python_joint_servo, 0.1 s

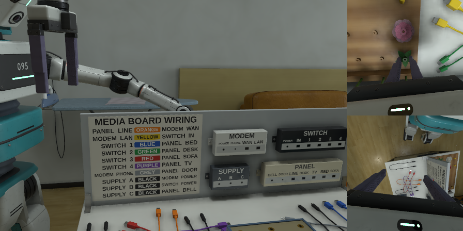R joints 141 38 -103 108 -47 97 -113, 342 -149 453, 0 0 -100, 0 100 0, 128. L joints 78 28 -106 41 107 -63 -58, 617 291 33, 6 -14 -99, 92 39 0, 26. Torso joints 400. Base. Camera 692 -777 538, -12 97 -23, 99 13 2
right.servo_j([2.465, 0.665, -1.806, 1.878, -0.814, 1.692, -1.966])
right.gripper.move(0.128)
left.servo_j([1.356, 0.488, -1.842, 0.716, 1.871, -1.099, -1.005])
left.gripper.move(0.026)
torso.move(0.400)
base.move(0.000, 0.000, 0.000)

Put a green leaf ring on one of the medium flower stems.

left.servo_j([1.356, 0.490, -1.842, 0.720, 1.869, -1.097, -1.001])
